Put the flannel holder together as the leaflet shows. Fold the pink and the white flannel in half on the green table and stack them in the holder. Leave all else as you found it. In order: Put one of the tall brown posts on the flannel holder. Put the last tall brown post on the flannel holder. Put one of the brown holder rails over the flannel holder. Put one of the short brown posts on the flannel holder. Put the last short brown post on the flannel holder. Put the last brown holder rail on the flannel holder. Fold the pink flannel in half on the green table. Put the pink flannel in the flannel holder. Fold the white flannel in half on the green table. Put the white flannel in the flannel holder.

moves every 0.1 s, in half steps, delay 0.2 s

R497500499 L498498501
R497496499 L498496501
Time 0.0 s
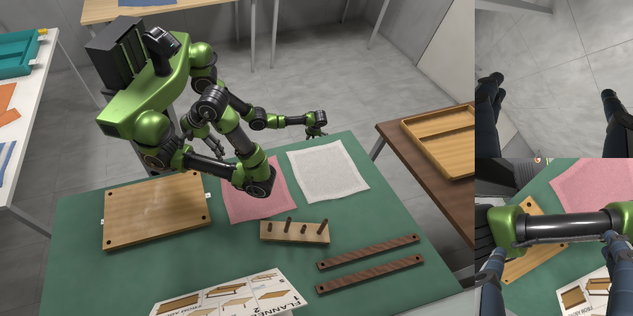C554 R463675387500600500596500471126t500425646i512574647m488574647e511697371 L616823516548588503416545530126t500575645i512426647m488426647e517760508

R498490501e500494500 L498488501e502488499
R498478501e501482502 L500476500e502476499
R496466501e501470502 L497464499e502462499
R496456500e500460500 L497454499e502452499
R497446499e500450500 L497444499e502446499
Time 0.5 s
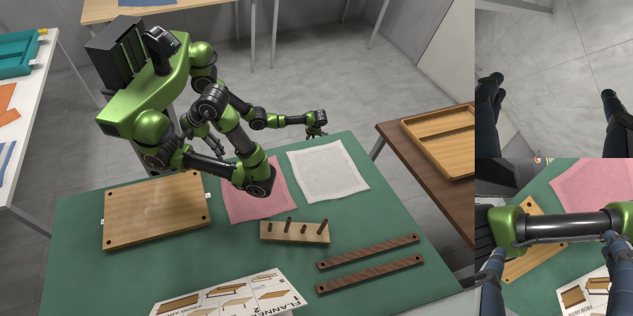C554 R463673387500600500596500471126t500425646i512574647m488574647e511696371 L616821516548588503416545530126t500575645i512426647m488426647e517759508

R497436499e500440500 L498434501e502446499
R497438499e500442500 L498438501e502446499
R498444501e500448500 L498442501e502446499
R498448501e500454500 L500448500e504446499
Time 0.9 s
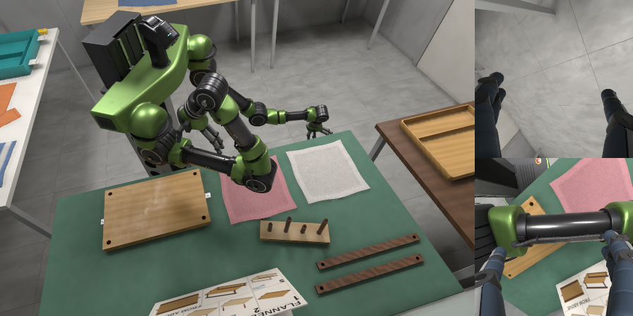C554 R463664387500600500596500471126t500425646i512574647m488574647e511686371 L616812516548588503416545530126t500575645i512426647m488426647e517751508

R498448501e500454500 L500446500e504448499
R497450499e500454500 L499448498e502450499
R497452499e500458500 L497450499e502450499
R497454499e500458500 L497452499e502448499
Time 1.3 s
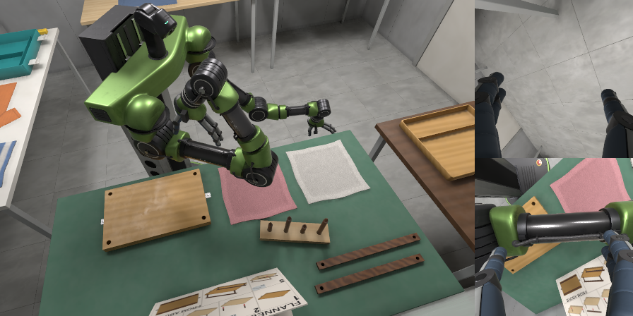C554 R463654387500600500596500471126t500425646i512574647m488574647e511677371 L616802516548588503416545530126t500575645i512426647m488426647e517742508

R497452499e500456500 L498450501e502446499
R496448500e500452500 L498446501e502446499
R496450501e500454500 L498448501e502446499
R496448501e500454500 L498448501e504446499
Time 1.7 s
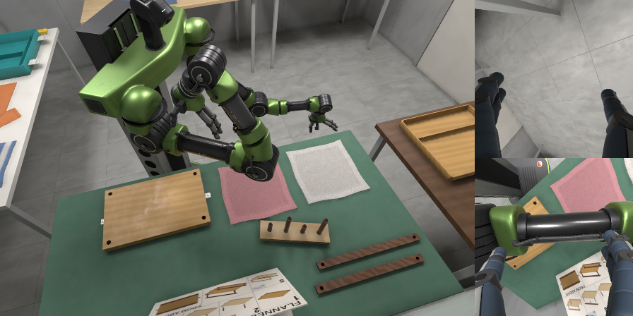C554 R463646387500600500596500471126t500425646i512574647m488574647e511668371 L616794516548588503416545530126t500575645i512426647m488426647e517733508

R498450501e500454500 L498448501e504446499
R497448499e500454500 L498446501e504446499
R497450499e500454500 L497448499e504446499
R497450499e500454500 L497448499e504446499
